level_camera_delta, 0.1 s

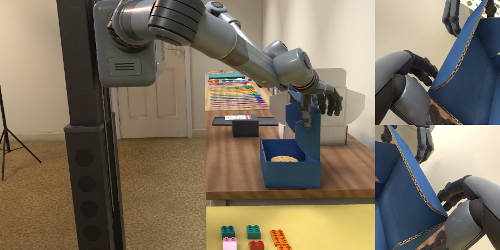R 357 258 1050, 19 96 19, 75 -26 61, 74, tips 17 1 123, 28 91 124, 6 92 124, -17 92 121. L 384 258 1251, 13 97 -22, -58 25 78, 74, tips 17 -1 124, 28 -92 125, 6 -92 124, -17 -92 121. Base. Camera 1247, -1 25 97, 100 4 0

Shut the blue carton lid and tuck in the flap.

R498511501501504499494t500504500i500497500m500499500r500497500 L497510498498496499498t500500500i500501500m500501500r500503500 B500500500
